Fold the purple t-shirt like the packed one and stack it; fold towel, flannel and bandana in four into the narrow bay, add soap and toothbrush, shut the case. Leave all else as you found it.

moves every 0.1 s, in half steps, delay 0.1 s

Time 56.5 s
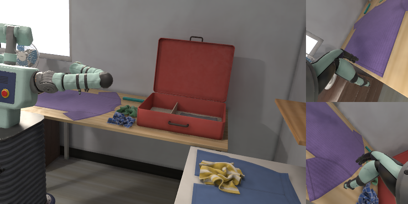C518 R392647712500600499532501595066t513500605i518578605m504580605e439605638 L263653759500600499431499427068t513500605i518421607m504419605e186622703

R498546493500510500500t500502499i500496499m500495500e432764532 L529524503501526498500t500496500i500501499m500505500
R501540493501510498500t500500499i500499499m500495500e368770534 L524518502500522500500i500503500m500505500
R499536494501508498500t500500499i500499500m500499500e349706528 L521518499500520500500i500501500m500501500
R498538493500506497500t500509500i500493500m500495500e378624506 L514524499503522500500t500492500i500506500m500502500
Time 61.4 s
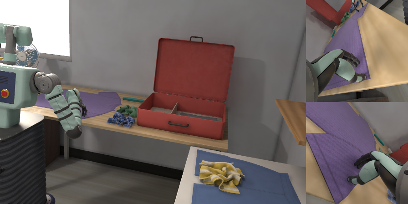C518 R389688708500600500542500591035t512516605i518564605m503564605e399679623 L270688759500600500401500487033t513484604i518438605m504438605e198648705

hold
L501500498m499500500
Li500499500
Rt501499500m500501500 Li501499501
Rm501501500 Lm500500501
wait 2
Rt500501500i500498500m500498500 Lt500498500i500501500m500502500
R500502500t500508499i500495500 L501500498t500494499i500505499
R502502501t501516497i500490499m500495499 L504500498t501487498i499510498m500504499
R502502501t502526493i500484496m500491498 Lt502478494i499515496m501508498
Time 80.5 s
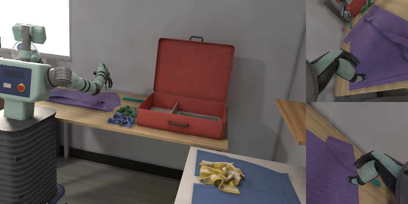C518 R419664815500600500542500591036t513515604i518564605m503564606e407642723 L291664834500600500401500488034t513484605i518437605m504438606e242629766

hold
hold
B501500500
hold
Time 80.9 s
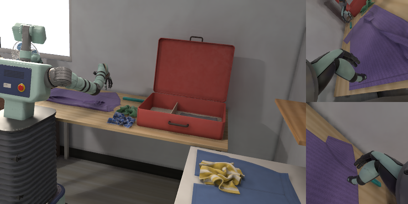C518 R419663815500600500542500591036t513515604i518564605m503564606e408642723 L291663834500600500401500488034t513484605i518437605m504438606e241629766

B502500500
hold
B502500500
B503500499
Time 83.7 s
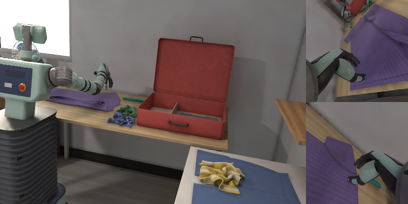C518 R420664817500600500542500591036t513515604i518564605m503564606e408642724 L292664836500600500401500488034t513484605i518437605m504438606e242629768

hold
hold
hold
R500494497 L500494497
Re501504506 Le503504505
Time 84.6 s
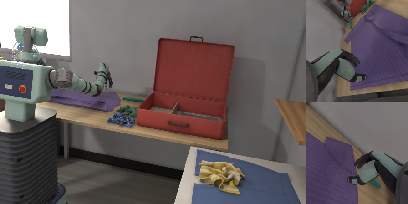C518 R420663817500600500542500591036t513515604i518564605m503564606e409645726 L291663836500600500401500488034t513484605i518437605m504438606e240631769

Re506534521 Le492528516
Re504536524 Le492528519
Re504536527 Le492530519
Re504534527 Le495530519
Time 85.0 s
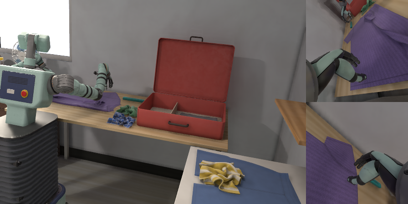C518 R420663817500600500542500591036t513515604i518564605m503564606e410653729 L291663836500600500401500488034t513484605i518437605m504438606e237638772

Re503534528 Le496528520
R500496497e501532527 Le497526519
Re502528525 L500498497e500524518
R500496497e501522521 Le503520515
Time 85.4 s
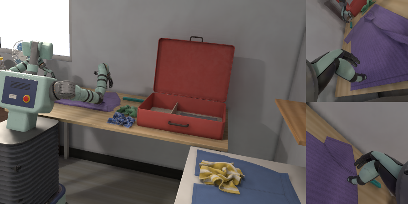C518 R420663817500600500542500591036t513515604i518564605m503564606e411662735 L291663836500600501401500488034t513484605i518437605m504438606e234644776

R498498496e500518518 Le504518514
R498498496e499512514 L500498497
R500500497e498508509
R500498497
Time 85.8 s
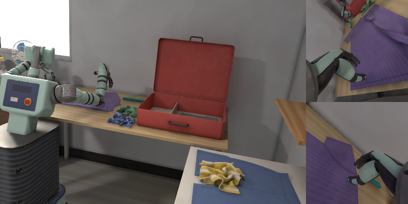C518 R420663817500600500542500591036t513515604i518564605m503564606e411667739 L291663836500600500401500488034t513484605i518437605m504438606e233648778

hold
hold
hold
hold
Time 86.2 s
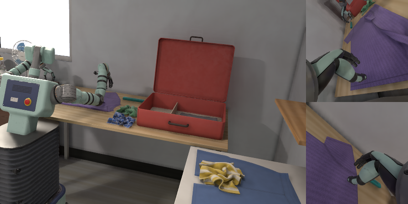C518 R420663817500600500542500591036t513515604i518564605m503564606e411667739 L291663836500600500401500488034t513484605i518437605m504438606e233648778

L505496491500488500500
L508492484500474500500t500499500i500501500
L508490481500470500500
L510490482500470500500
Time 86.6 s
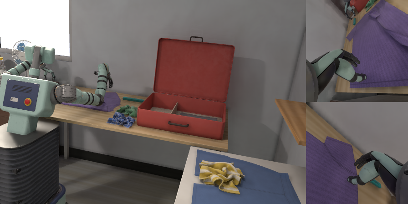C518 R420663817500600500542500591036t513515604i518564605m503564606e411667739 L293662834500600500403500475034t513484605i518438605m504438606e231648777

L508492484500470500500
L508492484498470499500
L511492483500470497500
L511492483501470498500
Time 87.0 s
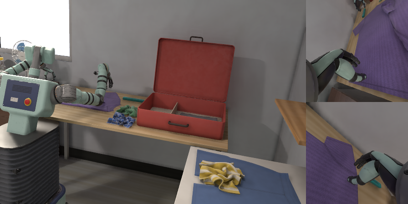C518 R420664817500600500542500591036t513515604i518564605m503564606e411667739 L295661831500600500411500454033t513483605i518438605m504438606e226647775

L508490484500470500500
L507490485500470500500m500501500
L506492487501470498500
L505492491504470498500
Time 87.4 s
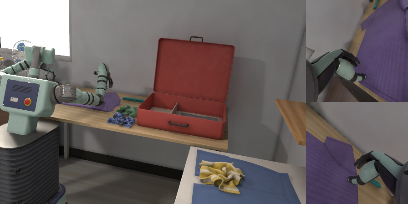C518 R420663817500600500542500591036t513515604i518564605m503564606e411667739 L296660828500600500425500434033t513483605i518438605m504438606e223645774

L502492494507470498500
L501492493507470498500i500501500
L501492493507468498500
L502492494506468499500
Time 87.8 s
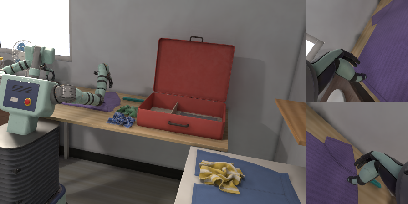C518 R420664817500600500542500591036t513515604i518564605m503564606e411667739 L297659827501600505443505418032t513483605i518439605m504439606e222643773

L502490494504470498500
L502492494505470497500
L502492494507468498500
L502492494507468498500t500499500
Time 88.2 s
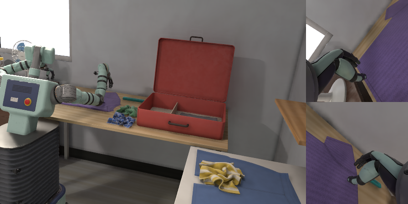C518 R420664817500600500542500591036t513515604i518564605m503564606e411667739 L297658826501600510464510407032t513483605i518439605m504439606e222640773

L502492494507470498500
L504492493506470499500
L504492493506468499500
L502492494507468498500
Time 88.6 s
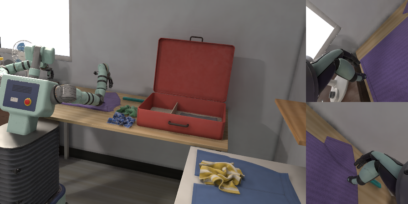C518 R420664817500600500542500591036t513515604i518564605m503564606e411667739 L298656825499599515487514402031t513483605i518439605m504439606e225637775

L502492494507468498500
L502492494506470499500m500501500
L502490494506470499500
L504492493504470498500
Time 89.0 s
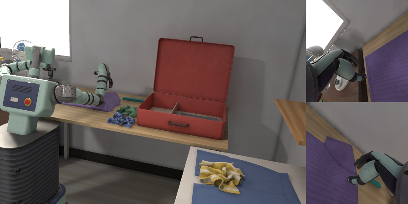C518 R420664817500600500542500591036t513515604i518564605m503564606e411667739 L298655825496598519511519402031t513483605i518439605m504439606e230633777

L502494494504482498500
hold
L497498497500498500500
hold
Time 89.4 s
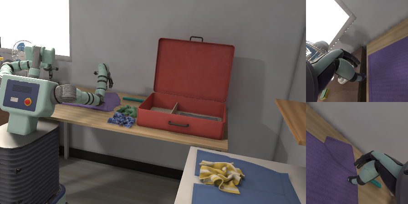C518 R420664817500600500542500591036t513515604i518564605m503564606e411667739 L298655824495598521522521405031t513483605i518439605m504440605e233631778

L500496497
hold
Re529482490
Re556466476
Re561454473
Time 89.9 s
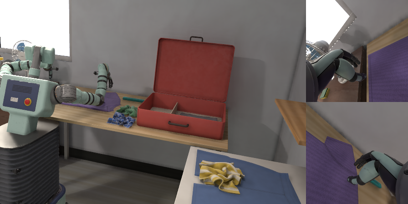C518 R420664817500600500542500591036t513515604i518564605m503564606e414666738 L298655825495598520523521405031t513483605i518439605m504440605e233630778

Re556448473
R500494497e549442476
Re540440476
Re532438480
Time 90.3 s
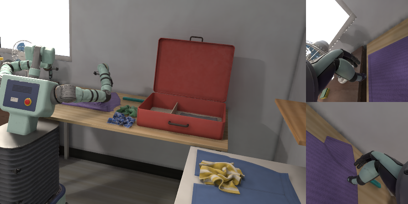C518 R420664817501600500542500591036t513515604i518564605m503564606e426655732 L298655824495598520523521405031t513483605i518439605m504440605e233630778

Re525438482
R501496496e515458489 L500498497
Re504484498
hold
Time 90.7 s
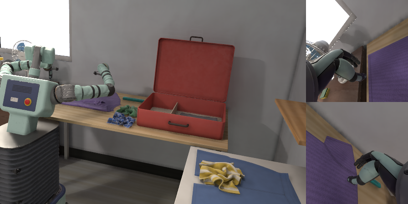C518 R420664817500600500542500591036t513515604i518564605m503564606e432643728 L298655824495598520523521405031t513483605i518439605m504440605e233630778

hold
hold
B501500500
B509497501
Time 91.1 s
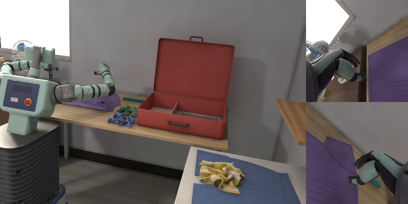C518 R420664817500600500542500591036t513515604i518564605m503564606e433642727 L298655824495598520523521405031t513483605i518439605m504440605e233630778

B522493501
B532489501
B534489501
B528491502
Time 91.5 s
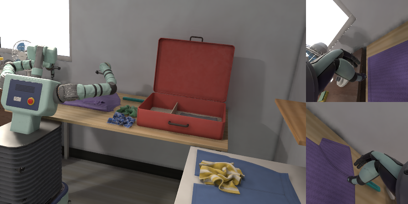C518 R424663824500600500542500591036t513515604i518564605m503564606e437642735 L302655831495598520523521405031t513483605i518439605m504440605e238631786

B514495501
hold
hold
hold
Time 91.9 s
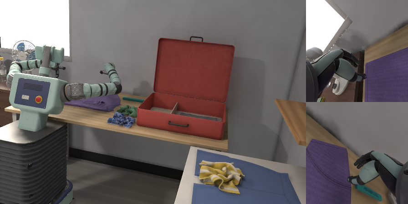C518 R429664831500600500542500591036t513515604i518564605m503564606e442642741 L307655839495598520523521405031t513483605i518439605m504440606e241630792

hold
hold
hold
hold
